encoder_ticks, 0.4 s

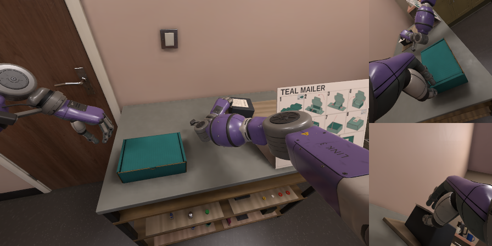R joints 98 29 -110 61 -10 -93 123, 697 -367 924, 54 -70 -47, 29 -37 88, 23, tips 15 28 124, 21 65 125, 4 66 125, -12 66 121. L joints 100 48 -64 87 106 -79 -50, 531 167 991, 0 1 -100, -9 100 1, 8, tips 15 -35 125, 21 -59 126, 4 -59 125, -13 -59 122. Torso joints 420. Base. Head -14 40. Camera 173 -21 1311, 74 -19 -64, -25 -97 0
3165,2374,798,2738,1931,994,3445,23,15,28,124,21,65,125,4,66,125,-12,66,121,3191,2598,1318,3038,3250,1153,1483,8,15,-35,125,21,-59,126,4,-59,125,-13,-59,122,420,0,0,2048,1885,2503

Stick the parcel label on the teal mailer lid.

3162,2367,803,2690,1931,1035,3449,14,15,32,124,21,60,125,4,61,125,-12,62,121,3191,2598,1318,3038,3250,1153,1483,8,15,-36,125,21,-59,126,4,-59,125,-13,-59,122,420,0,0,2048,1885,2503
